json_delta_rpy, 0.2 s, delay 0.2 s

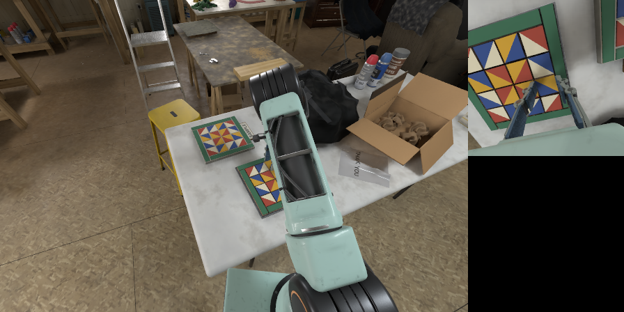R 605 28 42, 0 -1 -100, 88 47 0, 47. Base. Camera -3 142 798, 64 6 -77, 9 -100 0

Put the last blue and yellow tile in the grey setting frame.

{"arm": {"rotation": {"roll": 0.0, "pitch": -0.2, "yaw": 0.0}, "grip": 0.45}}
